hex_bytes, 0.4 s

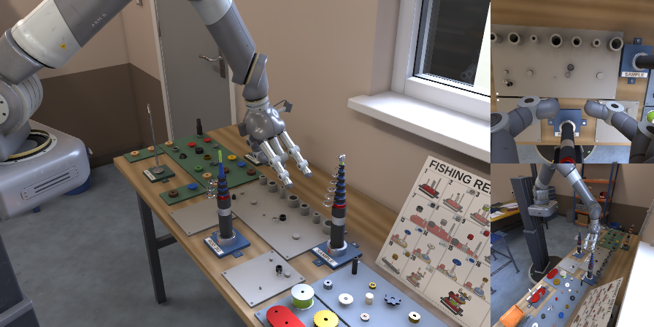R 43 571 1079, 16 98 6, 53 -3 -85, 31, tips 0 -28 158, 30 125 156, 0 26 160, -30 125 157. Base. Camera 763, -2 46 89, 100 4 0

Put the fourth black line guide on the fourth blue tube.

8B77BDCF579E664AAACBB800800800800800800800800800800800800800800800
